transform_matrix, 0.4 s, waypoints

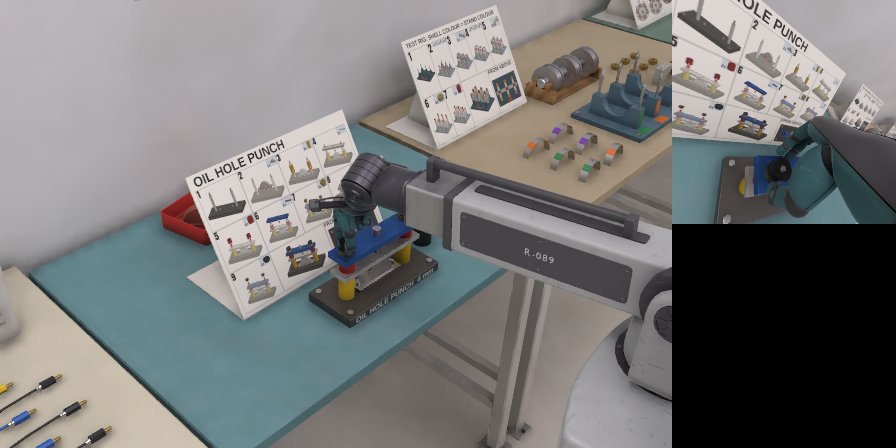R 676 -48 977, -1 1 -100, 75 -66 -1, 38, tips 14 21 121, 24 73 123, 6 74 123, -8 30 74, -18 32 67. Base. Camera -89 909 1858, 52 -64 -57, -77 -64 0
matrix: 0.656 0.755 -0.015 0.676 0.755 -0.656 0.005 -0.048 -0.006 -0.015 -1.000 0.977; gripper: 0.038; thumb: 0.014 0.021 0.121; index: 0.024 0.073 0.123; middle: 0.006 0.074 0.123; ring: -0.008 0.030 0.074; little: -0.018 0.032 0.067
base: 0.000 0.000 0.000

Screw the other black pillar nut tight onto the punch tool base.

matrix: 0.059 0.998 0.003 0.675 0.998 -0.059 0.005 -0.050 0.005 0.003 -1.000 0.979; gripper: 0.037; middle: 0.006 0.073 0.123; ring: -0.008 0.031 0.077; little: -0.018 0.032 0.071
base: 0.000 -0.001 0.000
